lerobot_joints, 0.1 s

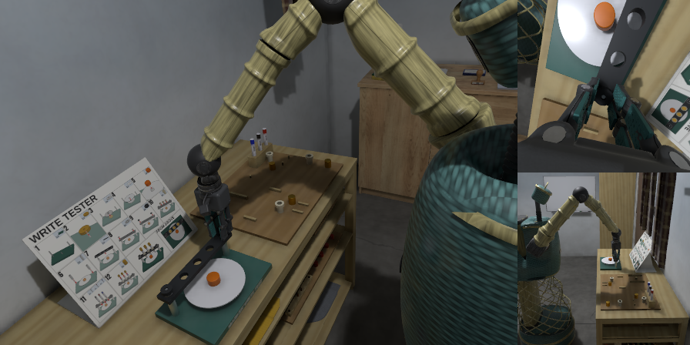R joints 141 -3 25 104 -21 -41 122, 698 21 123, 1 0 -100, 99 11 1, 27. Torso joints 541. Base. Camera 105 595 794, 51 -68 -53, -84 -52 -13
{"j1.pos": 141.4, "j2.pos": -3.0, "j3.pos": 25.5, "j4.pos": 104.1, "j5.pos": -20.9, "j6.pos": -40.6, "j7.pos": 121.9, "grip.pos": 24, "t1.pos": 541.5, "forward.pos": 0.0, "left.pos": 0.0, "turn_left.pos": 0.0}

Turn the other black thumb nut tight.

{"j1.pos": 141.1, "j2.pos": -2.4, "j3.pos": 26.0, "j4.pos": 104.1, "j5.pos": -22.2, "j6.pos": -40.9, "j7.pos": 119.4, "grip.pos": 33, "t1.pos": 541.5, "forward.pos": 0.0, "left.pos": 0.0, "turn_left.pos": 0.0}
